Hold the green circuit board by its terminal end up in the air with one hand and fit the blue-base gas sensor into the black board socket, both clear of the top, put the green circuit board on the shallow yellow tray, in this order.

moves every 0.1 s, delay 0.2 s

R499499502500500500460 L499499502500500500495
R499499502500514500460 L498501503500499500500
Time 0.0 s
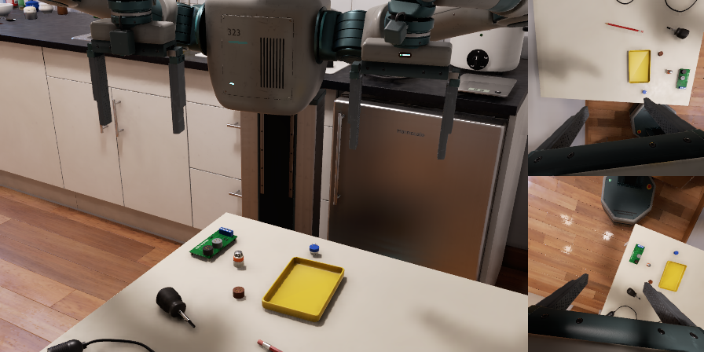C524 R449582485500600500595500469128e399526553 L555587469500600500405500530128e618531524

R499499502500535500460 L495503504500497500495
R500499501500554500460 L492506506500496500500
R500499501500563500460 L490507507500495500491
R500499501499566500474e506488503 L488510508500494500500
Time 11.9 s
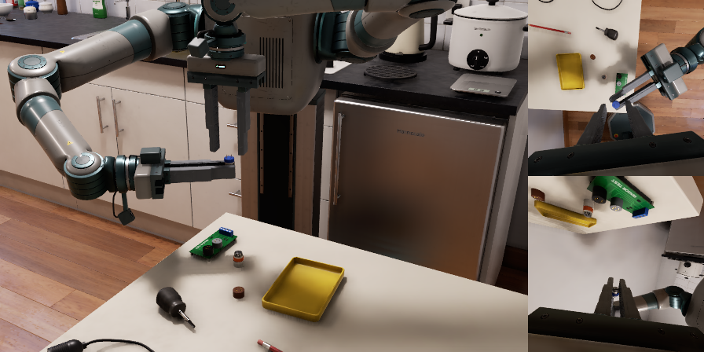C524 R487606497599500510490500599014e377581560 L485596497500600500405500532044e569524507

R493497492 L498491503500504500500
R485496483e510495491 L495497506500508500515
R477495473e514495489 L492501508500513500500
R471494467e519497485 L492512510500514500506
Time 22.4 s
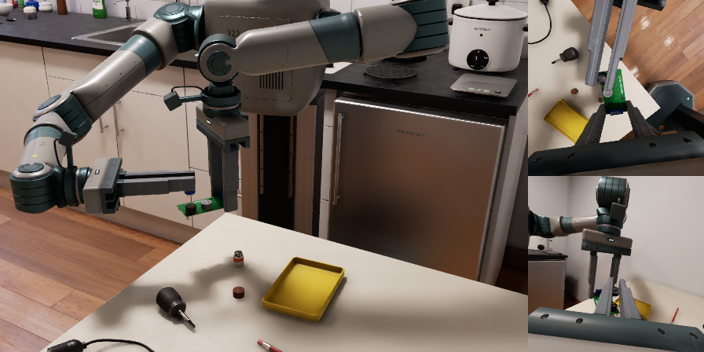C524 R471603478599499510510500401014e390602556 L483619489500600500454500589047e566541502

hold
hold
hold
hold
R500501501500500500509
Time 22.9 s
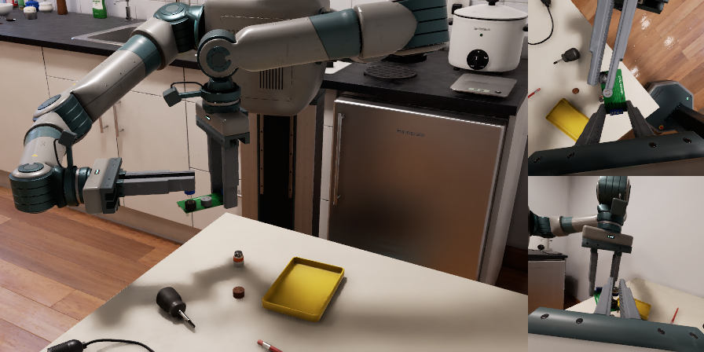C524 R471603478600499510510500400014e390602556 L483618489500600500454500589047e566540502

R500503501
R500505501500499500500
R501504501500499500509
R501503501
hold
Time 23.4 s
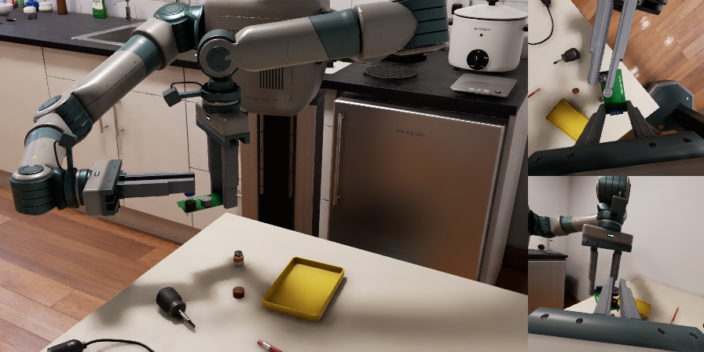C524 R471605478599499510510500401015e391602556 L483618489500600500454500589047e566540502

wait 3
R500499501
hold
R500500501
R500500502
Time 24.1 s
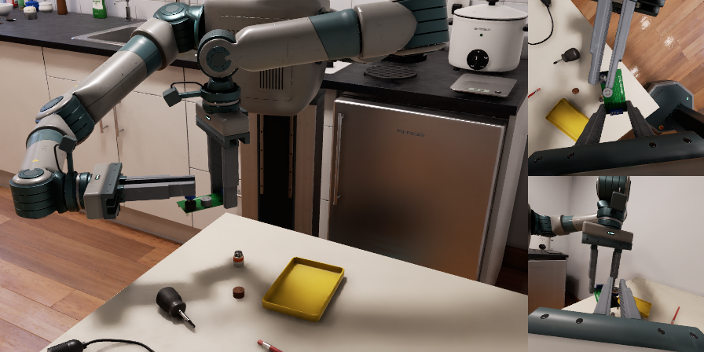C524 R471606478599499511511501401015e392602556 L483618489500600500454500589047e566540502

R500501502
R500501502
hold
L499499502500499500500
R500500501 L499498503500497500500
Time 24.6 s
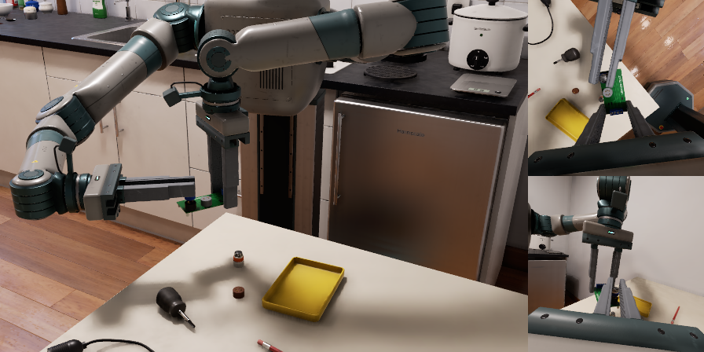C524 R471606478599499511511500401015e392603556 L483618489500600500454500589047e566540502

L498498503500495500500
L498498503500495501500
R500500501500500500509 L499498502499498501500
L501498500499502501500
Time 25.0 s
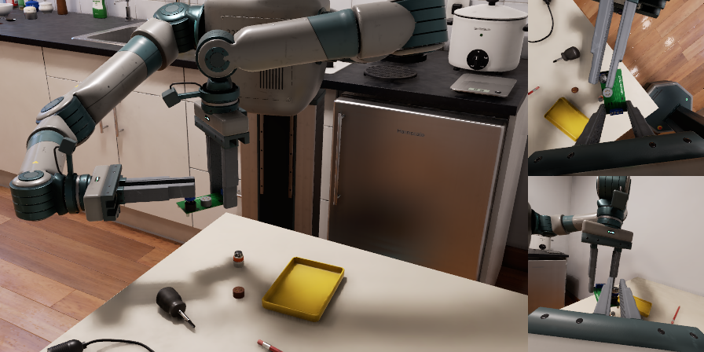C524 R471606478599499511511500401015e392603555 L482619489501600501451500587047e565540502

L502498499499504500500
L502498498500505500500
L502498498500506500500
L502498498500506501500
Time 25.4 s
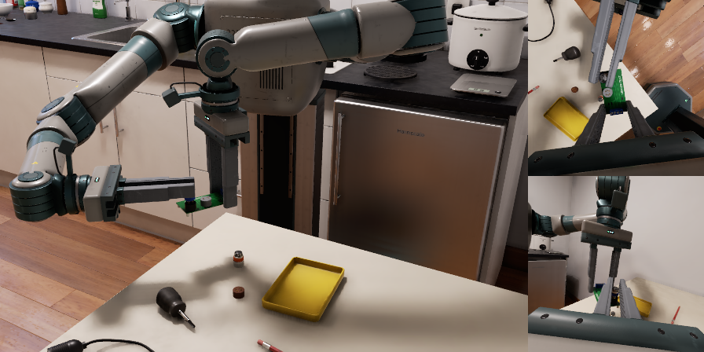C524 R471607478599499511511501401015e392603555 L482619489500600500451500587047e566540502

L502498498499506501500
L502498499499505501500
L501498500499502500500
L500498502500498500500
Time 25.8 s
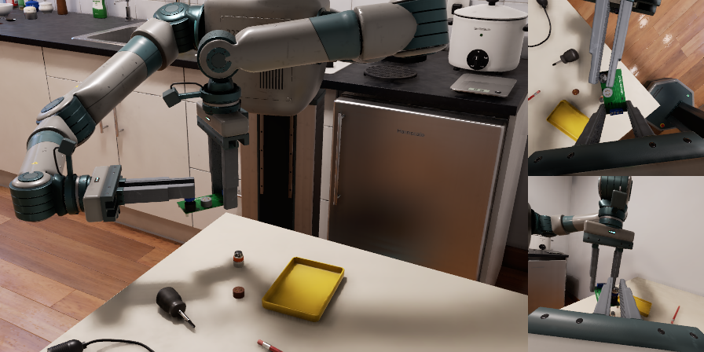C524 R471607478599499511511501401015e392603555 L483619488500600501457499590047e566541502

L499498503500496500500
L498498504500495501500
L499498503499496501500
hold
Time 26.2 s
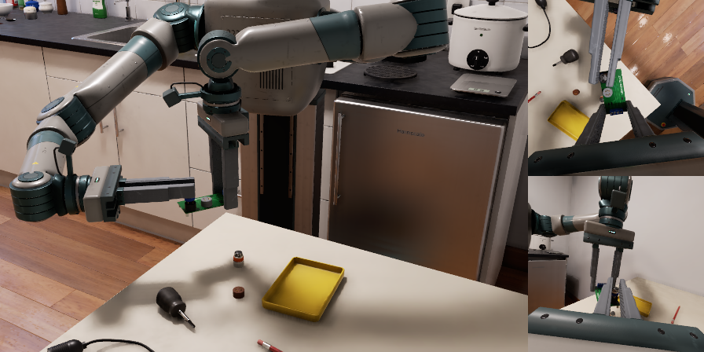C524 R471607478599499511511501401015e392603555 L483618488501600501458499591047e566541502

hold
hold
R500500502499500501540
R500500502499500501540
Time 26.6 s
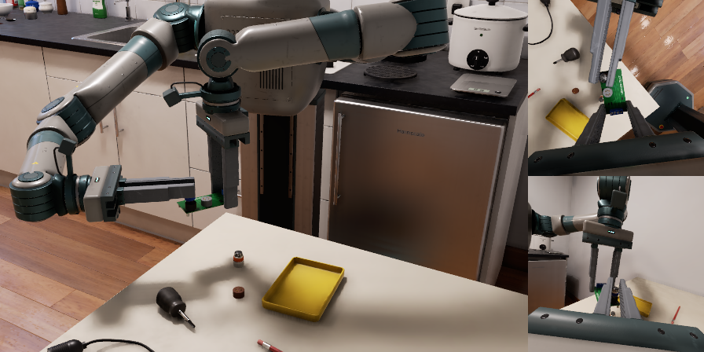C524 R471607478599499511511501401015e392603555 L483618489500600500454500589047e566540502

R500499502500500500528 L500499501
hold
R499498501
R493498500
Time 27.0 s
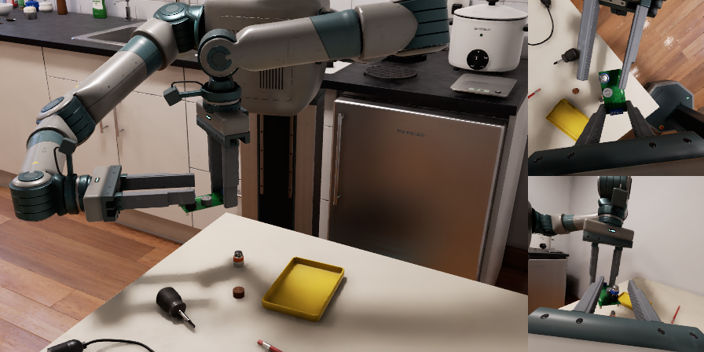C524 R471607478599500511511500401057e392603555 L483618489500600500454500589047e566540502

R485499499
R477506498
R473512497
R479517497
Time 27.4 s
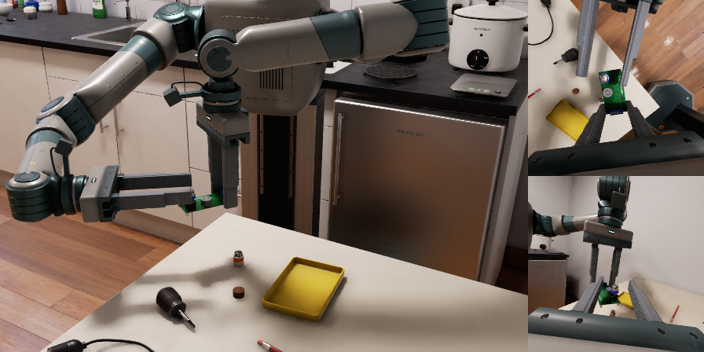C524 R469607478599499511511501401058e392602555 L483618488500600500454500589047e566540502

R487517498503500501500
R495512500521500504500
R499505501542500506500
R500500502557500508500
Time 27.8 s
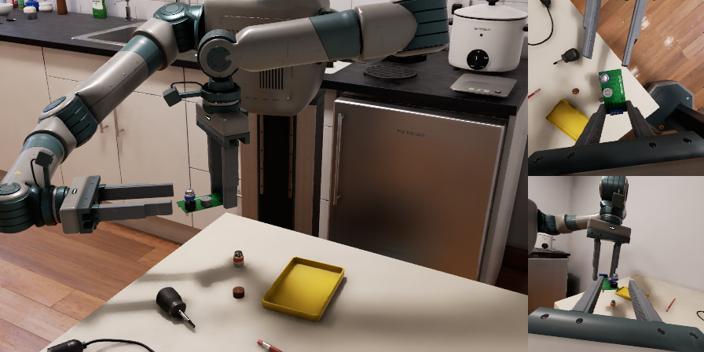C524 R461612476599499511511501401058e394602554 L483618488500600500454500589047e566540502

R500499502562500508500
R500499502564500508500
R501499502564500508500
R501499502564500508500e503489493
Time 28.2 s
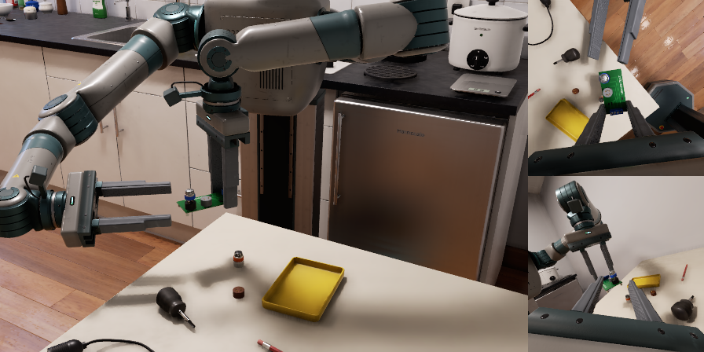C524 R460614476599500511509557418058e394601554 L483618489500600500454500589047e566540502

R500499502560500508500
R500498501543500506500
R500498501522500503500
R501499502
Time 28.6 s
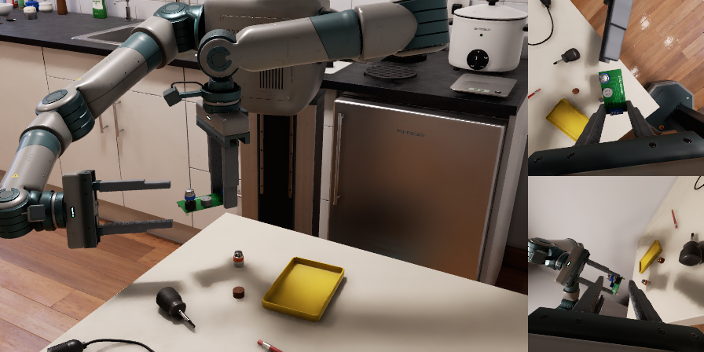C524 R461614476599499511504596472058e393597553 L483618488500600500454500589047e566540502

hold
hold
hold
hold
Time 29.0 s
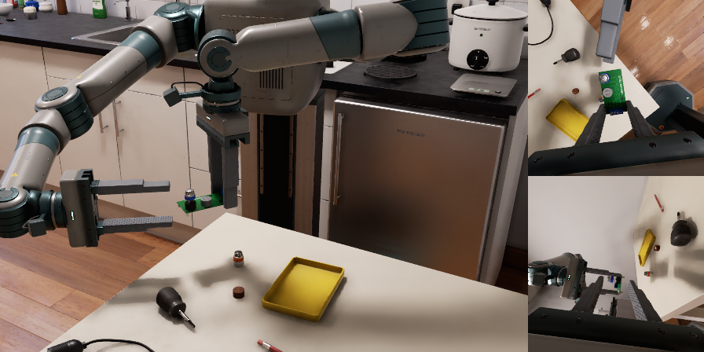C524 R460614476599500511500600500058e393596553 L483618488500600500454500589047e566540502

hold
R501498503
hold
hold
R500499502
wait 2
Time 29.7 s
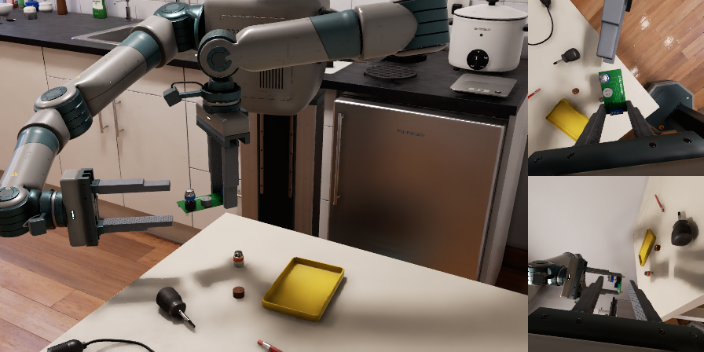C524 R460614476599500511500600500058e392596553 L483618488500600500454500589047e566540502

R507499502
R514499502
R520499503
R522499504
R521499505
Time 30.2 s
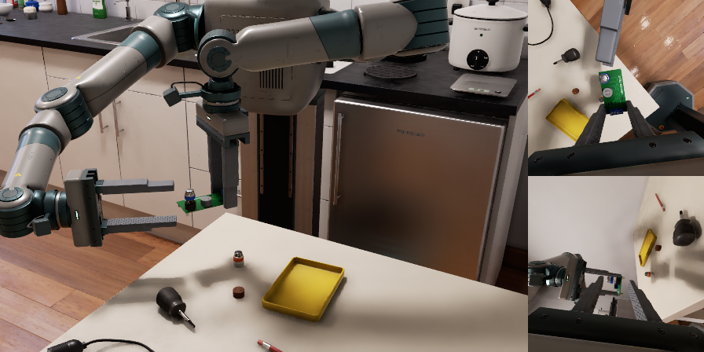C524 R463614476599500511500600500058e393597553 L483618488500600500454500589047e566540502

R517499504
R511499503
R505499502500500500492
R502500502
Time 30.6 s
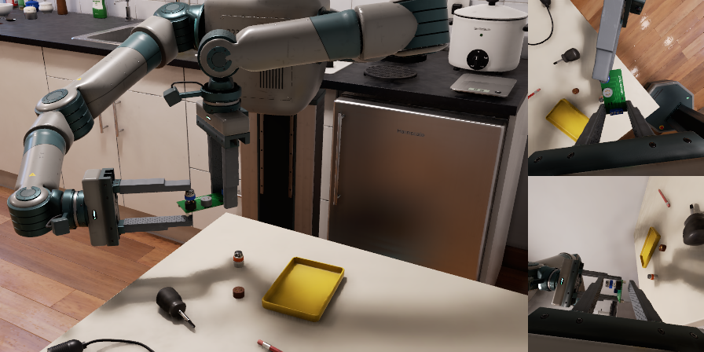C524 R470614477599500511500600500058e393598553 L483618488500600500454500589047e566540502

hold
R501500501500500500492
R500499501
R500500501500500500492
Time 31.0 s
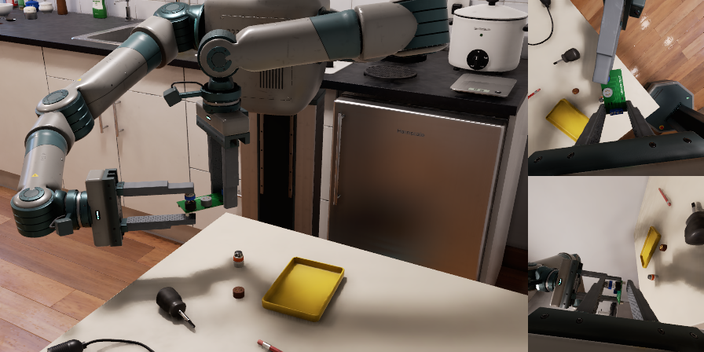C524 R471614477599500511500600500043e393598553 L483619489500600500454500589047e566540502

hold
hold
R500499502499500500492
hold
